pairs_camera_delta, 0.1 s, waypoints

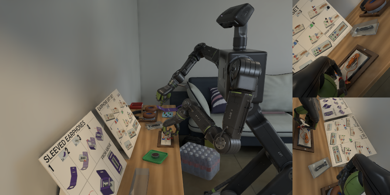R 102 47 1525, -30 91 30, -70 0 -71, 0, tips 21 44 80, 17 47 124, 6 44 75, -10 41 66, -22 39 60. L 137 222 1285, 0 97 23, 95 7 -31, 2, tips 18 -35 107, 18 -60 108, 7 -44 74, -10 -40 66, -21 -39 59. Base. Camera 567, -3 -97 -25

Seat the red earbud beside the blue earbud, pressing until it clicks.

R: position x=+0 y=+0 z=+0 rotation rx=+0.0 ry=+0.3 rz=+0.1 thumb thumb_x=+0 thumb_y=+0 thumb_z=+0 index index_x=+0 index_y=+2 index_z=+1 middle middle_x=+0 middle_y=+0 middle_z=+0 ring ring_x=+0 ring_y=-1 ring_z=+0 little little_x=-1 little_y=+0 little_z=+1 | L: position x=+0 y=+1 z=+4 rotation rx=+0.1 ry=-17.6 rz=-0.9 grip=+1 index index_x=+0 index_y=+0 index_z=+0 middle middle_x=+0 middle_y=+0 middle_z=+0 ring ring_x=+0 ring_y=+0 ring_z=+0 little little_x=+0 little_y=+0 little_z=+0 | base forward=+0 left=+0 turn_left=+0.0
